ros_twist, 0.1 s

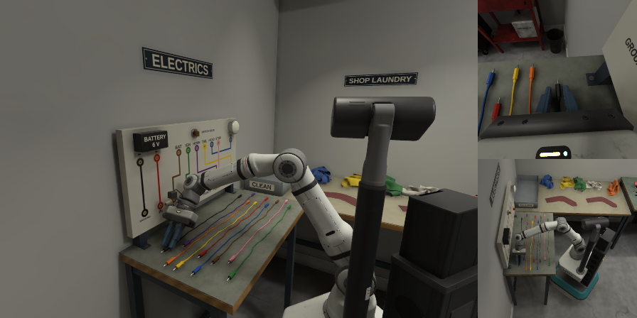R 356 536 20, -44 53 -72, 76 64 1, 22. Base. Camera -420 597 492, 90 -37 -23, -38 -93 0

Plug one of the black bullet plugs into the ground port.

twist: {linear: {x: 0.000, y: 0.002, z: -0.005}, angular: {x: 0.00, y: 0.00, z: 0.00}}
gripper: {position: 0.000}
cmd_vel: {linear: {x: 0.000, y: 0.000}, angular: {z: 0.00}}
